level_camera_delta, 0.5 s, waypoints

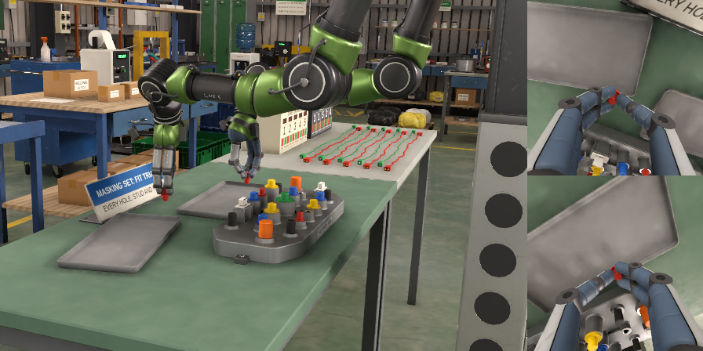R -33 355 1629, 8 99 10, 64 -12 76, 1, tips 0 -9 145, 12 8 146, -12 9 146. L -200 339 1380, -2 99 -12, 9 12 99, 1, tips 0 9 144, 12 -8 146, -12 -9 146. Base. Camera 430, 1 22 98, 100 -3 0

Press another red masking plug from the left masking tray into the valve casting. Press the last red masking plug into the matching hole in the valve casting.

R559476455500496499499t500502499i500499499m500499499 L639474488500515499499t500498499i500502499m500502499 B500500500
